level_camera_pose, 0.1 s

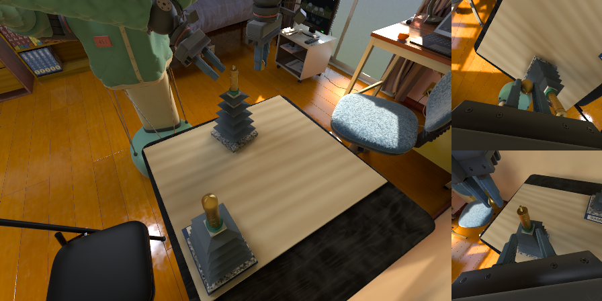R -35 316 570, 71 64 -30, -39 0 -92, 38. L 95 307 591, 0 100 0, -59 0 -81, 23. Camera 1319, -3 77 64, 100 4 0
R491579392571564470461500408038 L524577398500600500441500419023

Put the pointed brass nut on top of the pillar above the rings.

R488588397568561460450500413078 L519568396500600500455500411018
